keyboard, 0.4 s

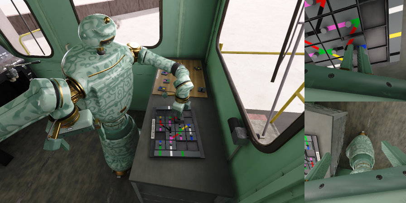R -247 412 249, 0 100 1, -96 1 -28, 110. L 120 602 510, 0 100 0, 51 0 86, 11. Base. Camera 662, -3 69 72, 100 5 0

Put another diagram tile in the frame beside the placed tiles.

L> f4 s1 e1 x11
